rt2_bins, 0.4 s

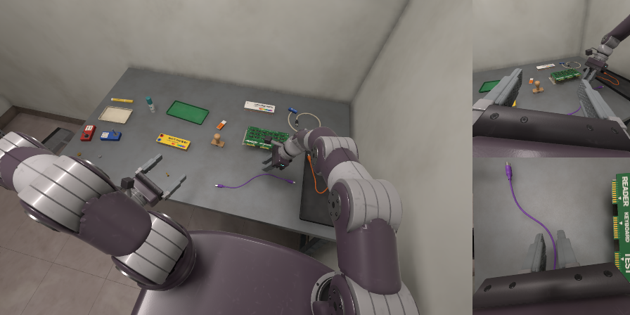R 526 22 79, -7 49 -87, 99 13 0, 22. L 319 315 278, 92 -38 -7, -39 -90 -19, 94. Base. Camera 10 20 919, 52 13 -84, 25 -97 0

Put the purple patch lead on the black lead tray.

0 127 129 92 128 127 122 194 128 128 128 128 128 128 0 128 128 128
